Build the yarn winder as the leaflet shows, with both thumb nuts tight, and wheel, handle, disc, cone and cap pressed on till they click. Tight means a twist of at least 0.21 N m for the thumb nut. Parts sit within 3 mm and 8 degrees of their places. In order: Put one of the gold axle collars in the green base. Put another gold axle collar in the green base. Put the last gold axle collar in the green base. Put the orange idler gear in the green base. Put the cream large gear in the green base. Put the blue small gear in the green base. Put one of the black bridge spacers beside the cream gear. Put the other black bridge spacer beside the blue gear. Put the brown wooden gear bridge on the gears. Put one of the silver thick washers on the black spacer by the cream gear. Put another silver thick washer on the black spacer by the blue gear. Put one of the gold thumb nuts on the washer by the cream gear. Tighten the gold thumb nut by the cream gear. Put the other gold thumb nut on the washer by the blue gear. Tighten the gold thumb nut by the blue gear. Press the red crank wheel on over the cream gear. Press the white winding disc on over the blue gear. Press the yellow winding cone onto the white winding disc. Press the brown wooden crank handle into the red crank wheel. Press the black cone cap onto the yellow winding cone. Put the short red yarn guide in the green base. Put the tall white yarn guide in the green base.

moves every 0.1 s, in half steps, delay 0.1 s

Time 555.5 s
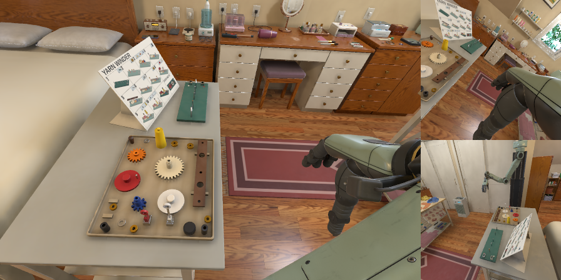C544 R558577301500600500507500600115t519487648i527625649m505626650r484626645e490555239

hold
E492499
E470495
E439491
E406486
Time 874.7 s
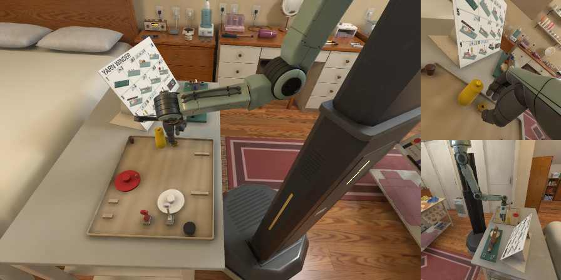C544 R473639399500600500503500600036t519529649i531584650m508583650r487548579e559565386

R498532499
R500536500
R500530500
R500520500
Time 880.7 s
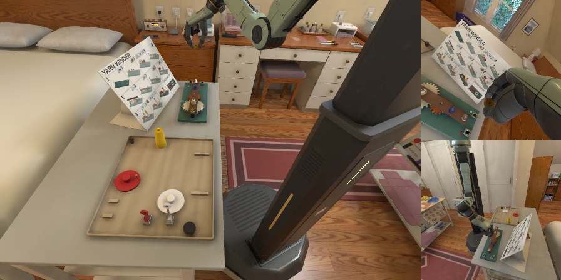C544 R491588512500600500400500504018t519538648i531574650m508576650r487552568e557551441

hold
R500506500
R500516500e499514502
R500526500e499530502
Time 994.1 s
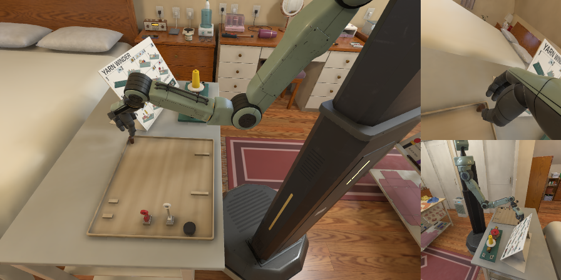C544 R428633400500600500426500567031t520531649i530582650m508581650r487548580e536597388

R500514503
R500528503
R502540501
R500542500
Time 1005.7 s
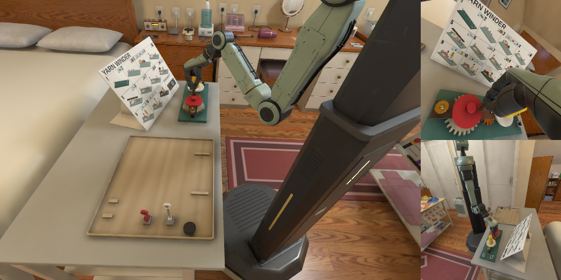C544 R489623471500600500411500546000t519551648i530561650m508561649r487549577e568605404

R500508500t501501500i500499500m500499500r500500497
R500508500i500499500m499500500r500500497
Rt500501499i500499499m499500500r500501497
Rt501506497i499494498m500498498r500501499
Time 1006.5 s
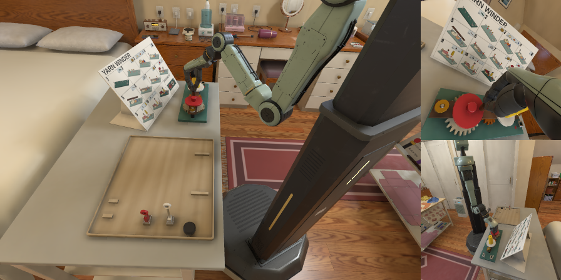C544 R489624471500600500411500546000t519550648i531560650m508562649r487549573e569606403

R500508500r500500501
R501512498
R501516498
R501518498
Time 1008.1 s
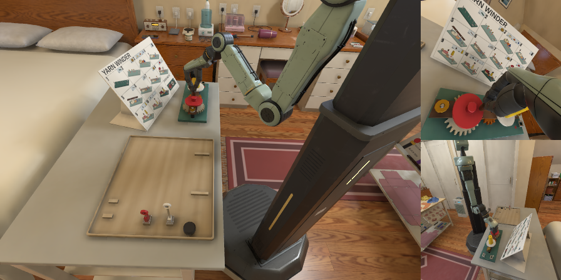C544 R489624471500600500411500546000t519550648i531561650m508562650r487549575e569606403

Rt501508497i499496498m499496498
Rt501509497r500501499
Rt501510497i498495498m499495498r500501498
R500506500t501505499i499495499m500498499
R500512500
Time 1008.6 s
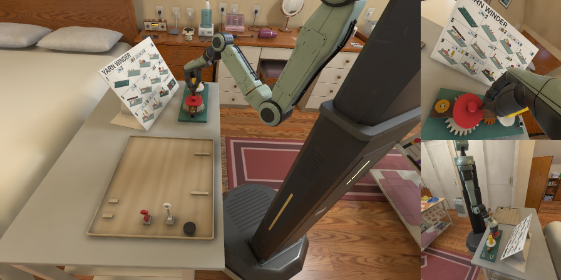C544 R489624471500600500411500546000t519552648i531561650m508562649r487549574e569606403

R501518498
R501522498
R501526498
R500532497
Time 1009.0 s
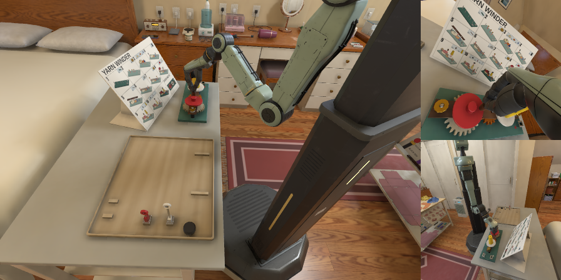C544 R489625471499600501411499546000t519552648i532560650m508562649r487549574e569606403

Rr500500501
R501530498
R501524498
R500516497
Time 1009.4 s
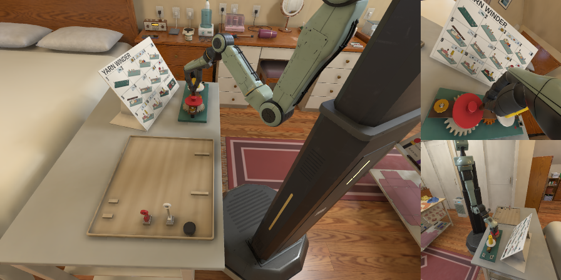C544 R489625471499600501411499546000t519552648i532561650m508562649r487549574e569606403

R500506497
R501500498
R501500498
Rt500502499i499499499m500498500r500499501
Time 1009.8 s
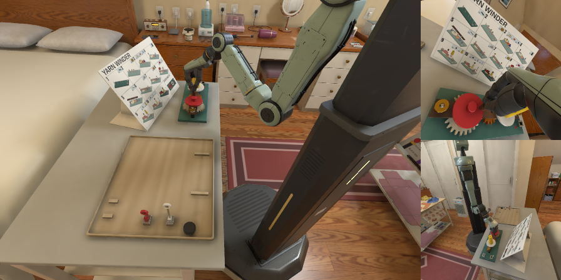C544 R489625471500600500411500546000t519551648i532560650m508562649r487549575e569606403

R500500500r500499502
Rt501504499i498499499m500498499
Rt501507497i498497498m500497498r500501500
Rt501509497i498496498m500496498r500501498
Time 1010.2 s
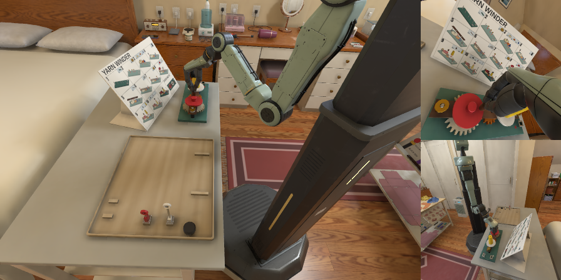C544 R489624471500600500411500546000t519551648i531562650m508562650r487548576e569606403

Rt501510497i499494498m500495498r500501497
R500498500t501510497r500500497
R500486500t501504498i499499499m500499499r500499500
R500472500t500493500i501510501m500508500r500499504
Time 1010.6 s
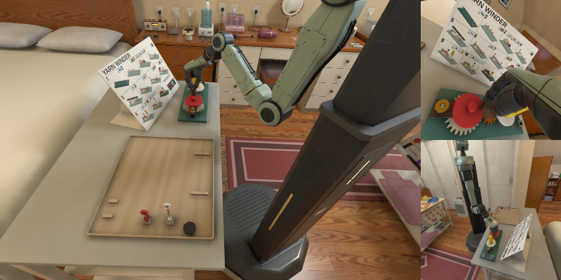C544 R489624471500600500411500546000t519552648i531561650m509562650r487549573e569606403

R500466500t500486500i501515501m500513500r500499506
R500466500t500486501i500512501m500512501r500500505
R500468500t500490501i499506500
R500470500i499502499
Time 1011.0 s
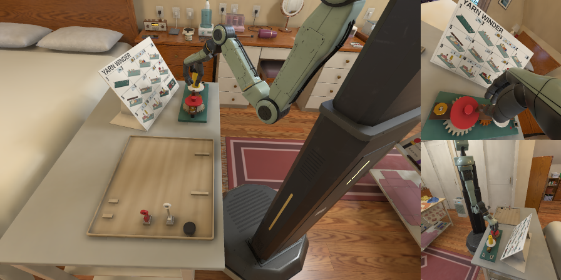C544 R489617471500600500411500546016t519539648i531575651m509574650r487548579e567605406

R499480502m500501500
R500494500
hold
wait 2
Rt500495501i500507502m499496497
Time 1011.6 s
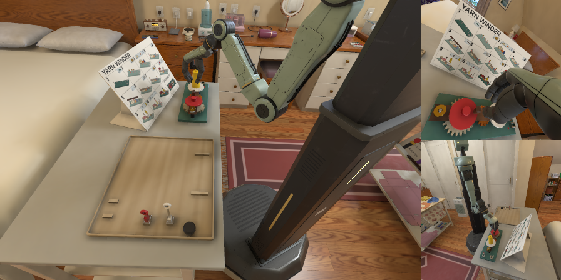C544 R489613471500600500411500546020t520536649i531576650m509576650r487549579e565604408

Rt499480503i497523504m498483483
Rt500464502i494537502m498476461
Rt500460498i490537497m500484453
Rt500469496i493527495m501495460
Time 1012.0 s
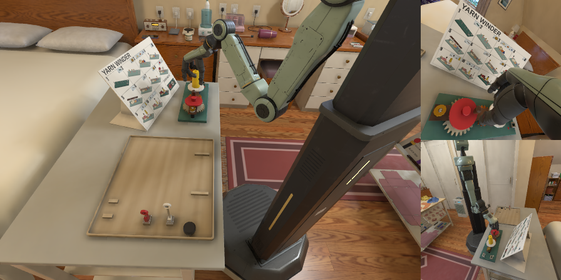C544 R489613471500600500411500546050t519510652i527606654m506554621r487549579e565604408

Rt500483496i495513496m501501479
Rm501500491
hold
R498500496t500501500i499498500
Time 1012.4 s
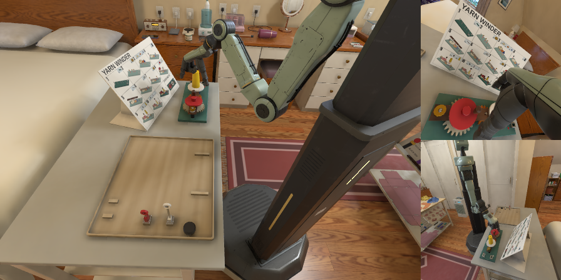C544 R489613471500600500411500546081t519487648i520623649m508553591r487549579e565604408

R493498484500498500500t500505501i499495501m500500499
R487494466500494500500t500508501i499493500
R483492445500492500500t500510501i500494500
R479492428500492503500t500511500i500494499
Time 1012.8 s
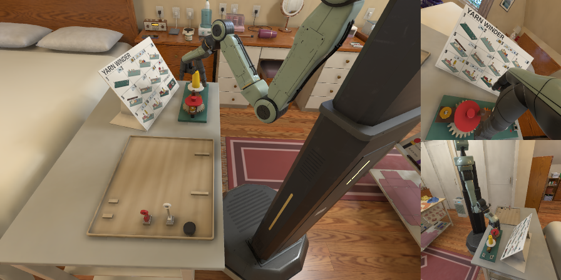C544 R487612465500600500410500543071t519494649i519614651m508553590r487549579e565605406

R475490414500492503500t500511500i500493499
R474488403500490500500t500511500i500491500
R475488399499488502500t500509498i500490495
R476490397500488503500t500510492i500489490
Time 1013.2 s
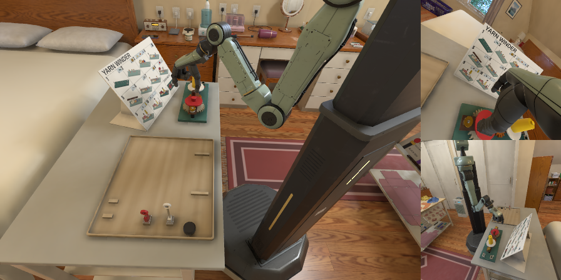C544 R482610445499600501407499537052t519507649i519605650m508553590r487549579e567606400

R479490397500488503500t502511485i502490485
R484490396497488503500t502510482i502491485
R487492396497488503500t501505489i501497492
R489492395499488502500t501505494i501497496
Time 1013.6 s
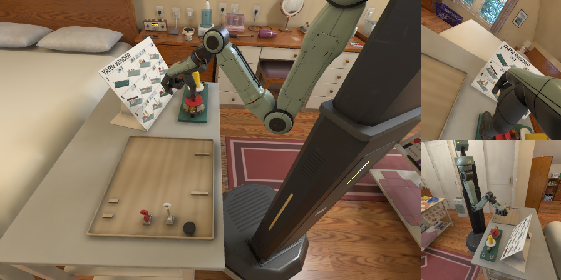C544 R477608422497600502404497529031t522521632i521590633m508553590r487549579e571606395

R491492394499488502500i500500501
R496494395497488503500t501508497i501495499m500500498r500500498
R499496395497488503500t500500499i500499499m500499500r500500501
R501496395499486502500t499498501i500500499m500499500r500500501
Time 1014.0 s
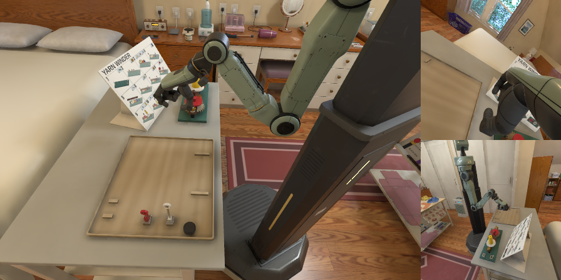C544 R476606399495600502402495520024t522527628i522587632m508553589r487549579e574607391

R504496394499486502500t500499501i500500499m500500501r500500501
R507498394499488502500
R511500395497488500500
R514502395496488502500
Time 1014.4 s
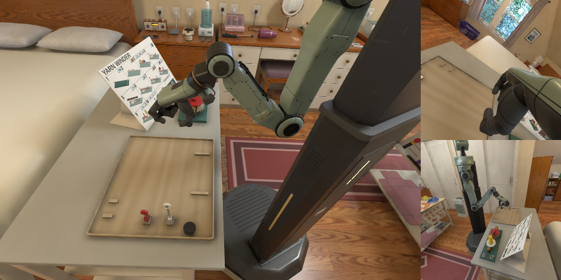C544 R477606375494600502401493511024t522526629i522587630m508552590r487549580e575607390

R516504396497488503500
R519506396499488502500
R523508397499488502500
R526512400497486500500
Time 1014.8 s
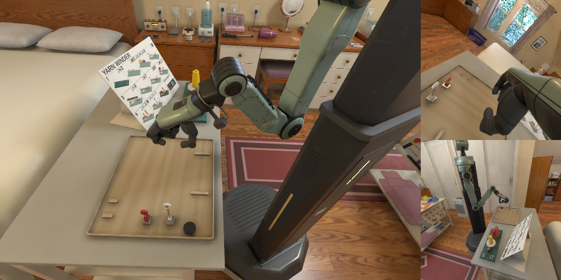C544 R481607352492600501400492502024t522527629i522587630m508552590r487549580e574607388

R529516399497486500500
R530520401499488502500
R532528405499490502500
R533536410497490500500
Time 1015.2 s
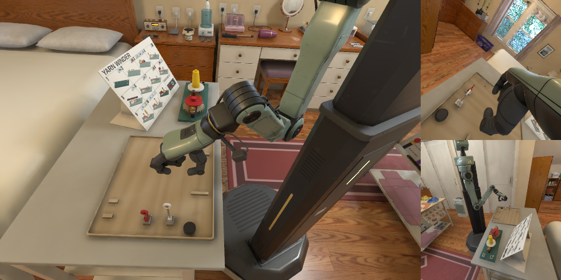C544 R488611330490600501401490493024t522527629i522587630m508552590r487549580e573607385

R528546425497490500500
R522556443497492500500
R515568466
R506576487497498500500
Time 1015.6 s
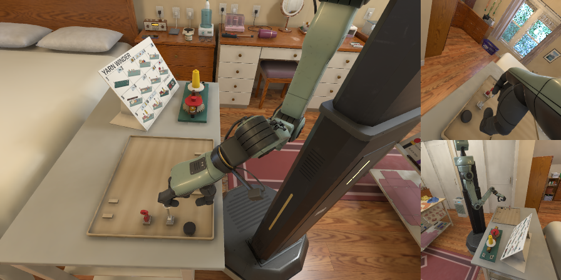C544 R493622314490599499401490487024t522527629i522587630m508552590r487549580e574607384

R500576497
R499572502
R499556502
R500540503
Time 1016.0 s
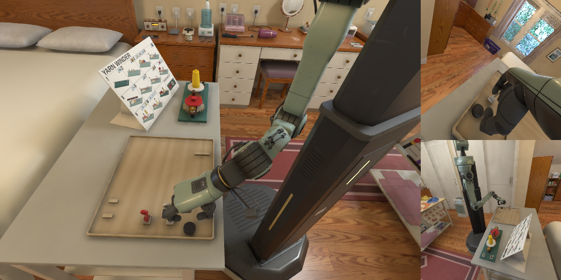C544 R494638313490599499401490486024t522527629i522587630m508552590r487549580e578607388

R500520503
hold
R499500502
hold
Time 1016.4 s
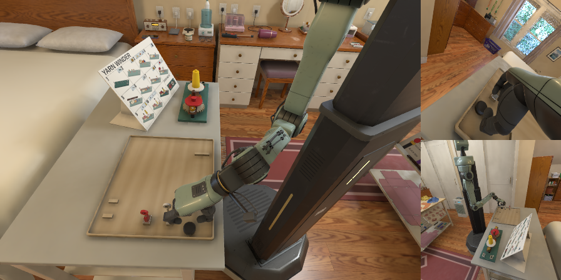C544 R494641313489599498401489486024t522527629i522587630m508552590r487549580e579607390

R500502500
R500514500
R499526502
R499536502
R500542500
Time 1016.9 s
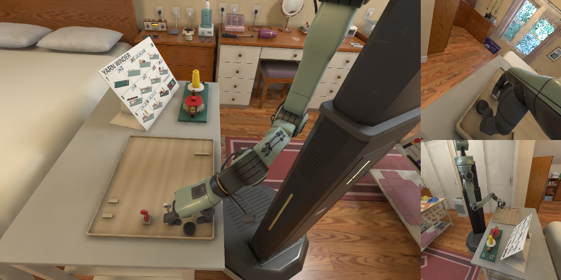C544 R494644313490599498402489486024t522527629i522587630m508552590r487549580e579607390

R500536500
R500524500
R502512501
hold
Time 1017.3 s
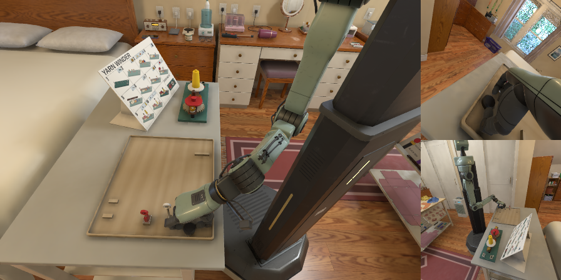C544 R494652313490599498401489486024t522527629i522587630m508552590r487549580e580607391

hold
Rt500502500i500498500
Rt500505500i501495500
hold
Ri501495500
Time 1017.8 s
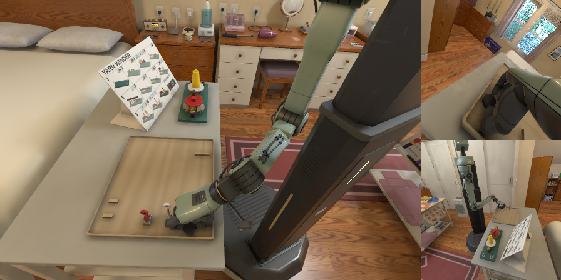C544 R494652313489599498401489486021t522528629i522585630m508552590r487549580e580607392

Ri500495500
Rt500499500i499500500
Rt500499499i500499499m500500499
Rt500501499i500498499m500500497r500500497
Rt501503499i501496499m500500496r500500496
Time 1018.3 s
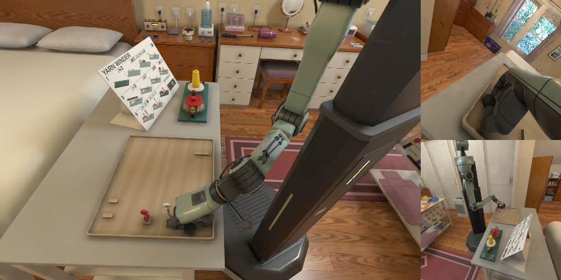C544 R494652313489599498401489486018t522530629i523581630m508552589r487549580e580607391

Rt500503499m500500496
R500498500t500503499i500496499m500500496r500500497
R500492500t500504499i501495499m500500496r500500497
R500486500t500504499m500500496r500500497
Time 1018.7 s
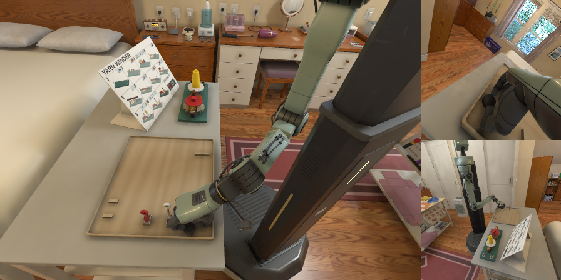C544 R494652313489599498401489486016t523531628i523580630m508553585r487549576e580607391

R498482499t500505498i501493498m500500496r500500497
R498482499t500506498m500500496r500501497
R500480500
R502480501i501493497m500501497r500501497
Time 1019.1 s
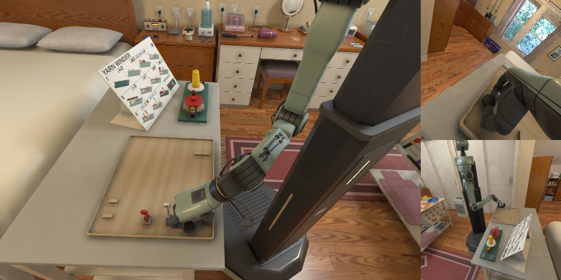C544 R494649313489599498402489486016t523531629i523580631m508553579r487549572e580607391

R500488500
R500496500
Rm500501499r500501498
hold
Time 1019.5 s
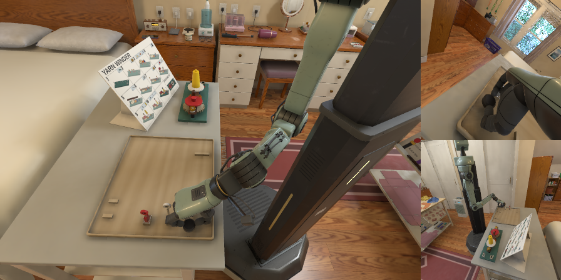C544 R494646313489599498401489486016t523531629i523580631m508554577r487550569e580607391

R500496500
R500482500
R500464500
R500446500
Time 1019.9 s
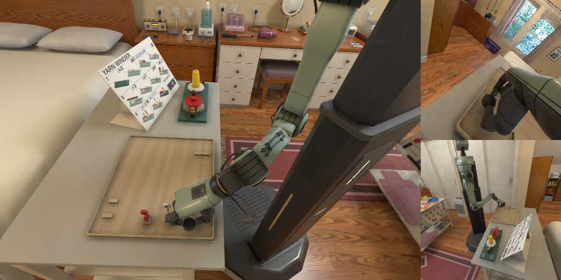C544 R494643313489599498402489486017t523531629i523580631m508554576r487551567e579607390

R500432500
R497430503
R495436512501502498500
R487448531501504498500
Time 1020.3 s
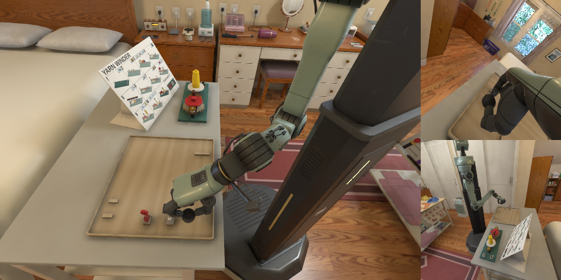C544 R493629314489599498401489487017t523531629i523580631m508554576r487551567e577607388

R478454552500508500500
R473460574500512500500
R470464587502514501500
R468470593503514500500
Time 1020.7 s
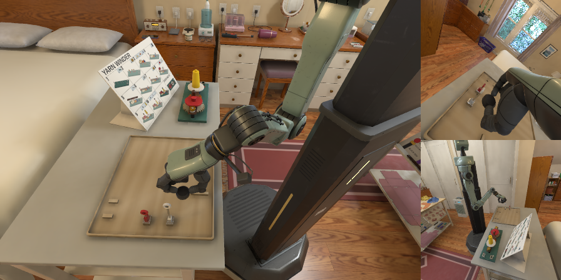C544 R488619327490599498401489494017t523531629i523580631m508554576r487551567e577607388

R469474594503514500500
R472478596502516501500
R474480598502516501500
R475482599502516501500
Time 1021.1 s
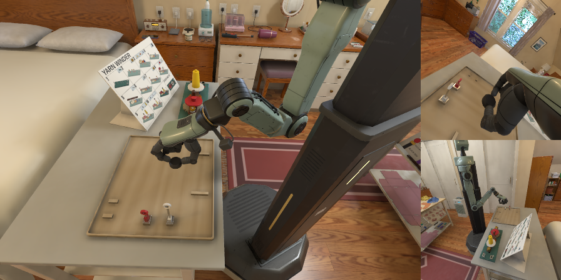C544 R482613348490599500401490505017t523531629i523580631m508554576r487551567e578607390

R477484600502516501500
R481486601503516500500
R484486601503516500500
R486488602502516501500
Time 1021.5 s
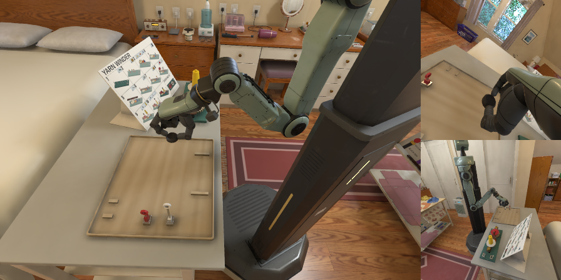C544 R477609371490599501402490516017t523531629i523580631m508554576r487551567e579607391

R487488604502516501500
R488490602503516500500
R490492603503516500500
R493492603502516501500
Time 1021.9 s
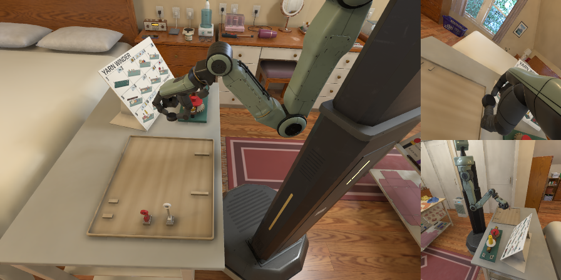C544 R475607393490599502404490527017t523531629i523580631m508554576r487551567e578607391

R497492604502518501500
R501494602503518500500
R503494603504516501500
R504496605504516501500
